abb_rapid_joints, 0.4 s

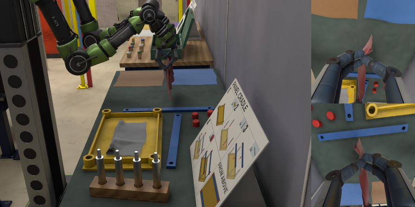R joints -20 12 111 -13 -85 -164, 550 -69 191, 0 0 -100, -100 -2 0, 0, tips 0 -4 142, 12 7 144, -12 6 144. L joints -16 10 114 -11 -85 -167, 546 115 193, 0 0 -100, 100 1 0, 0, tips 0 4 141, 12 -6 144, -12 -7 145. Torso joints 717. Base. Camera 613 -1548 668, -7 91 -40, 100 6 -4
T_ROB_R: MoveAbsJ [-20.5,12.0,111.2,-12.5,-84.7,-163.7], vmax, fine, tool0;
T_ROB_R: g_MoveTo 0.0;
T_ROB_R: Set_thumb [0.0,-3.5,142.2];
T_ROB_R: Set_index [11.5,7.1,144.3];
T_ROB_R: Set_middle [-11.5,6.1,144.2];
T_ROB_L: MoveAbsJ [-15.7,10.2,114.1,-10.7,-85.4,-166.5], vmax, fine, tool0;
T_ROB_L: g_MoveTo 0.0;
T_ROB_L: Set_thumb [0.0,3.6,141.3];
T_ROB_L: Set_index [11.5,-6.0,144.1];
T_ROB_L: Set_middle [-11.5,-6.7,144.9];
Set_torso [716.8];
Set_base [0.0,0.0,0.0];

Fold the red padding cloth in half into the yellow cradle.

T_ROB_R: MoveAbsJ [-20.2,11.8,111.5,-12.3,-84.7,-163.8], vmax, fine, tool0;
T_ROB_R: Set_thumb [0.0,13.1,132.3];
T_ROB_R: Set_index [11.5,-6.2,138.3];
T_ROB_R: Set_middle [-11.5,-7.3,137.8];
T_ROB_L: MoveAbsJ [-16.1,10.2,114.2,-11.0,-85.6,-166.3], vmax, fine, tool0;
T_ROB_L: g_MoveTo 0.2;
T_ROB_L: Set_thumb [0.0,-11.0,133.0];
T_ROB_L: Set_index [11.5,6.6,138.2];
T_ROB_L: Set_middle [-11.5,7.5,137.7];
Set_base [-9.8,-62.6,0.3];
